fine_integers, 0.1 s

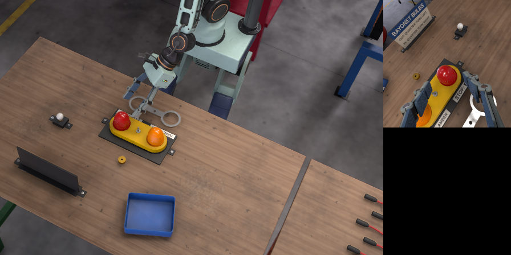R 461 -76 118, 49 -35 -80, -66 -74 -9, 75. Camera 1472 436 1646, -55 -16 -82, -42 90 10
46111,-7579,11847,26459,-10543,9306,7462

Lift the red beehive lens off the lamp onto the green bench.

47795,-8288,12147,26115,-8458,10466,7462
